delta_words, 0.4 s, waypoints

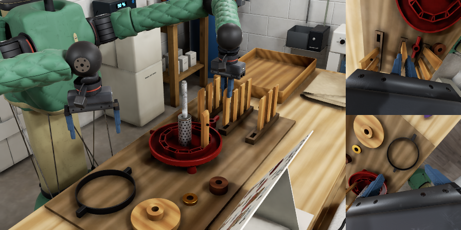R -229 533 874, 0 100 0, -98 0 -19, 110. L 172 595 1205, 0 100 1, -83 0 56, 11. Camera 1629, -2 49 87, 100 3 0

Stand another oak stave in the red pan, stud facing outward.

R left 1 down 1 tipaway 0 L left 39 up 75 near 26 ccw 26 tipright 1 close 11
